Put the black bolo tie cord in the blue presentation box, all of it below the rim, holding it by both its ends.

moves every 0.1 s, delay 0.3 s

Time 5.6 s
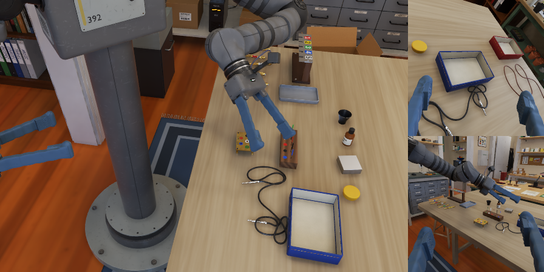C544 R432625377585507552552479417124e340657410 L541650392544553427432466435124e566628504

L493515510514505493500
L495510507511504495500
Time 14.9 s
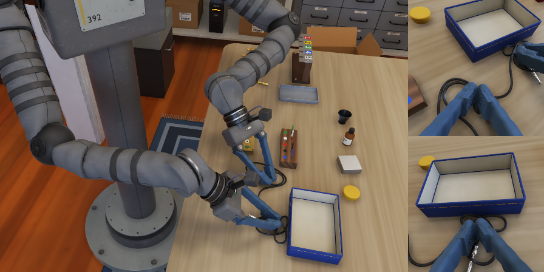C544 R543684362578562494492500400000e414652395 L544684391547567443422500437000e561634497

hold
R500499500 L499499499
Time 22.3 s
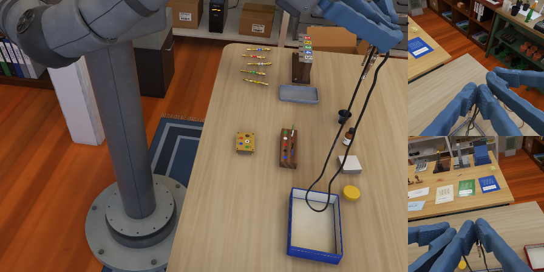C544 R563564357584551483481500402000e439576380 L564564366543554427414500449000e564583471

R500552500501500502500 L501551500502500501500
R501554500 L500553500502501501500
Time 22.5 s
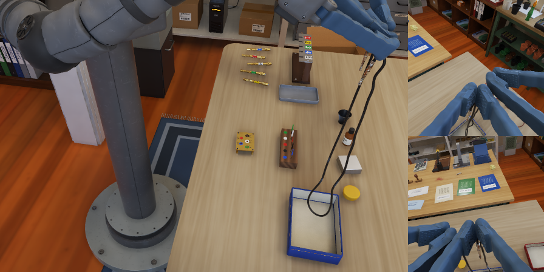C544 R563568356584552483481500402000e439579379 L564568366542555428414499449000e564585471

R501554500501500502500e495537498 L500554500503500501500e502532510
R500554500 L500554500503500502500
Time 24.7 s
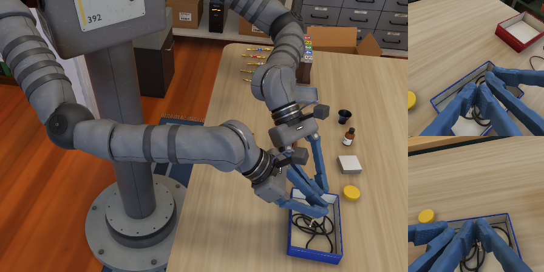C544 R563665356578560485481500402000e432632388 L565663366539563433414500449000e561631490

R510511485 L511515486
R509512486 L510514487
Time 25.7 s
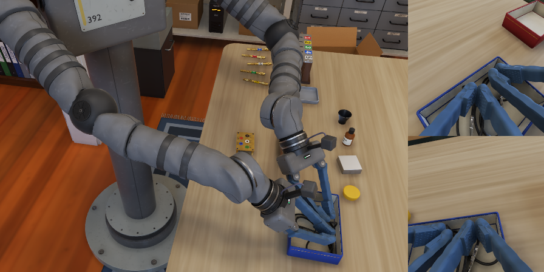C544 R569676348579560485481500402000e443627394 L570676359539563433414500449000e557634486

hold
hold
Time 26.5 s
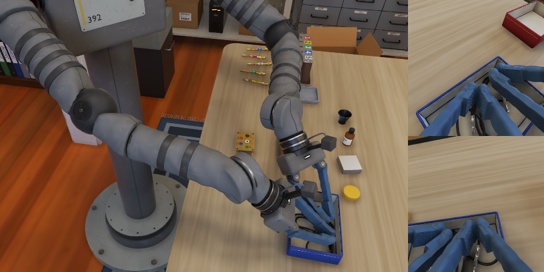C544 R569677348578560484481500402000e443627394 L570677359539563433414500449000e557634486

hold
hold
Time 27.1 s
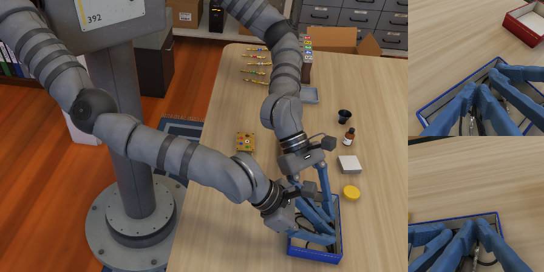C544 R569677348578560484481500402000e443627394 L570677359539563433414500449000e557634486

hold
hold
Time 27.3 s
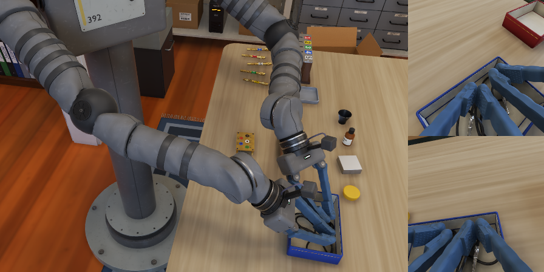C544 R569677348578560484481500402000e443627394 L570677359539563433414500449000e557634486

hold
hold
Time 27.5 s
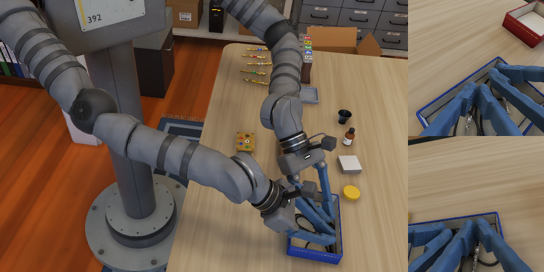C544 R569677348578560484481500402000e443627394 L570677359539563433414500449000e557634486

hold
hold
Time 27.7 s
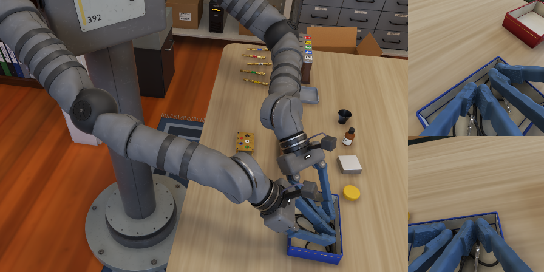C544 R569677348578560484481500402000e443627394 L570677359539563433414500449000e557634486

hold
hold
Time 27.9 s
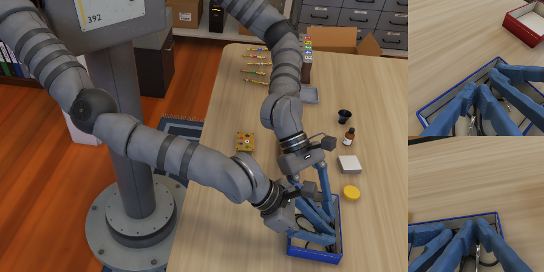C544 R569677348578560484481500402000e443627394 L570677359539563433414500449000e557634486

hold
hold
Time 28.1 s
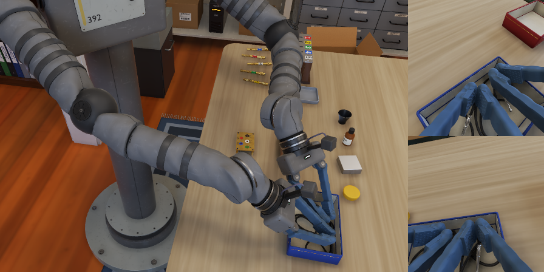C544 R569677348578560484481500402000e443627394 L570677359539563433414500449000e557634486

hold
hold
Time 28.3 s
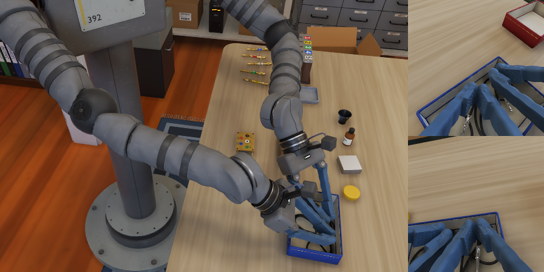C544 R569677348578560484481500402000e443627394 L570677359539563433414500449000e557634486

hold
hold
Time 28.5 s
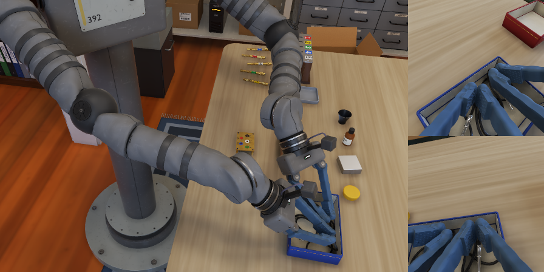C544 R569677348578560484481500402000e443627394 L570677359539563433414500449000e557634486

hold
hold
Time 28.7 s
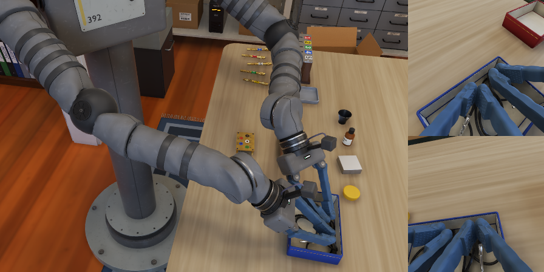C544 R569677348578560484481500402000e443627394 L570677359539563433414500449000e557634486

hold
hold
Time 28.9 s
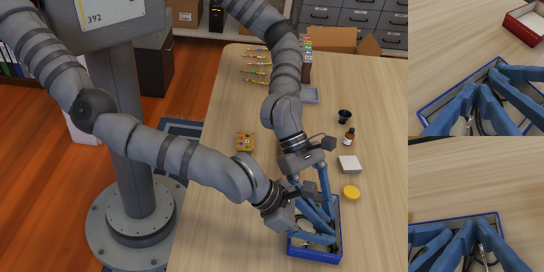C544 R569677348578560484481500402000e443627394 L570677359539563433414500449000e557634486

hold
hold
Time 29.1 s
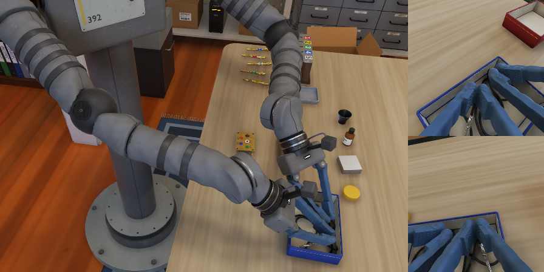C544 R569677348578560484481500402000e443627394 L570677359539563433414500449000e557634486

R500500500500500500511 L500500500500500500511
hold
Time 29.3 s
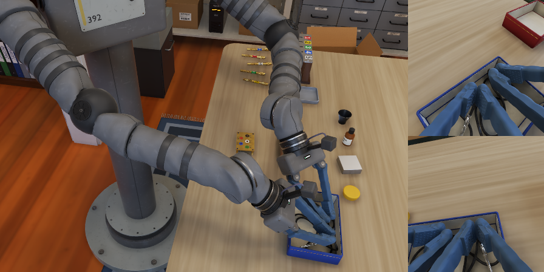C544 R569677348578560484481500402000e443627394 L570677359539563433414500449000e557634486

hold
hold
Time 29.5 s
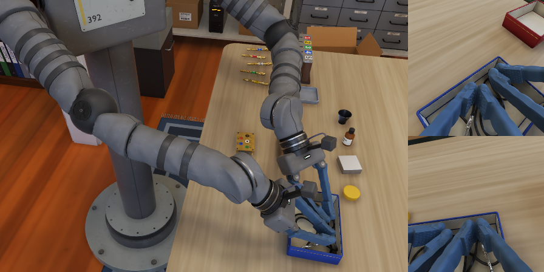C544 R569677348578560484481500402000e443627394 L570677359539563433414500449000e557634486

hold
hold
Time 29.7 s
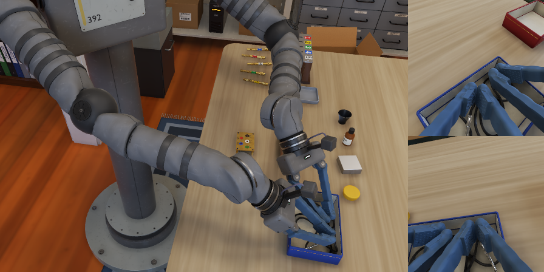C544 R569677348578560484481500402003e443627394 L570677359539563433414500449000e557634486

hold
R500499500
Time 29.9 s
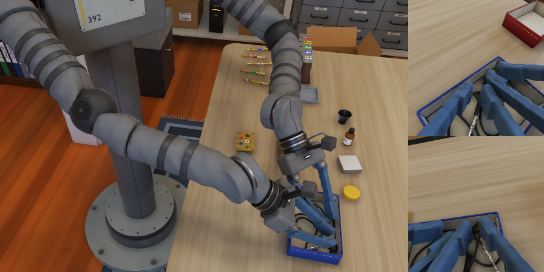C544 R569677348578560484481500402011e443627394 L570677359539563433414500449011e557634486

R500497500 L500497501
R498490500 L499490502
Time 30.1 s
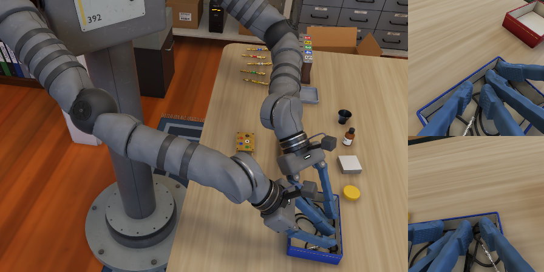C544 R569677348578560484481500402011e443627394 L570677359539563433414500449011e557634486

R496481500500500500507 L498481503500500500507
R494470501 L497471506e506494504
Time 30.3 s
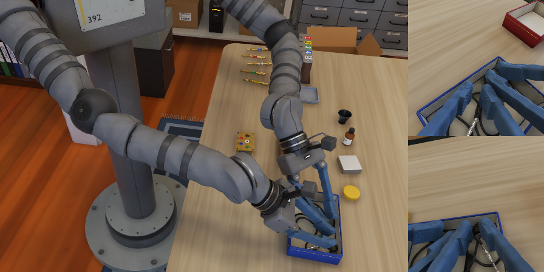C544 R569677348578560484481500402011e443627394 L570677359539563433414500449011e557634486

R490463502501500500524 L495464509500500500524
R482459504 L491459517
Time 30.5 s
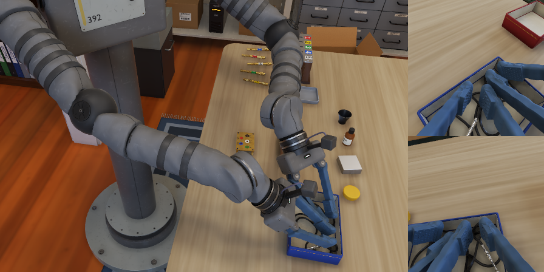C544 R569676348578560484481500402011e442627394 L570675359539563433414500449011e558634486

R472459505500499500539 L486458524500500500520
R463458509500499500500e457505473 L481457532
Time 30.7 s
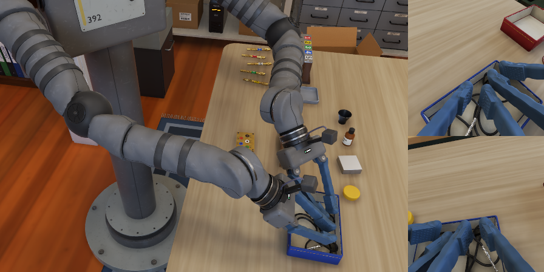C544 R568671348578560484480500402011e440627391 L570671360539563433414500449012e559633486

R458459513500499500509 L476458535500500500511
R454460509 L476460539
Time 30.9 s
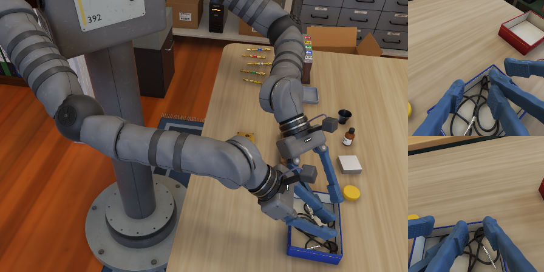C544 R565664348578560484480500402033e436627388 L568664363539563433414500449035e560631488

R457464508 L478463537
R467471506 L483471529
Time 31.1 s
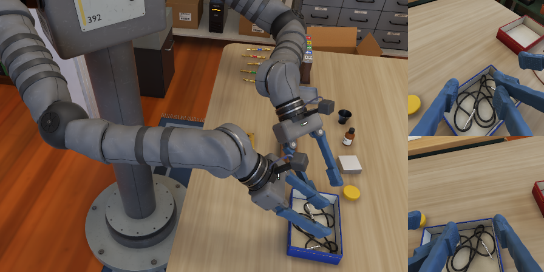C544 R559657350578560484480500402052e428628383 L566657368539563433414500449052e562629491

R478480505 L489480520
R488490502 L494490511
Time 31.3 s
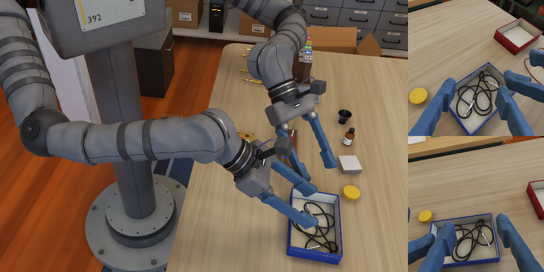C544 R551650351578560484480499402061e420628378 L561650374539562433414500449060e565627495

R495496501
hold
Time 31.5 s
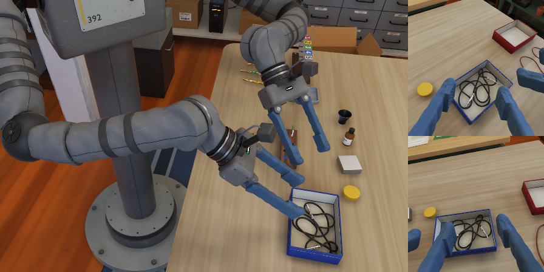C544 R545644352578560483480499402061e414627375 L558644380540562433414500449060e566625498

hold
R500500500
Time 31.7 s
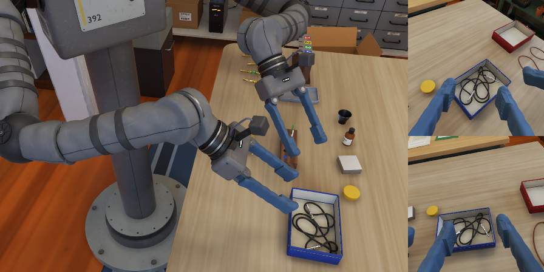C544 R542642353578560484480499402061e412627374 L557642383540563433414500449060e567624499

hold
hold
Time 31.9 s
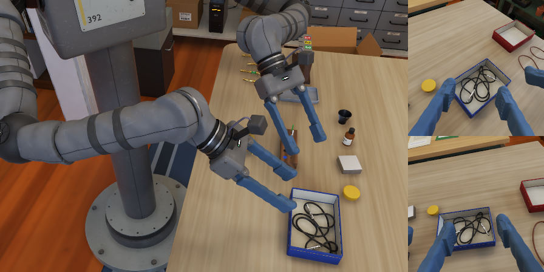C544 R542641353578560484480500402061e411627374 L557642383540563433414500449060e567624499

hold
hold
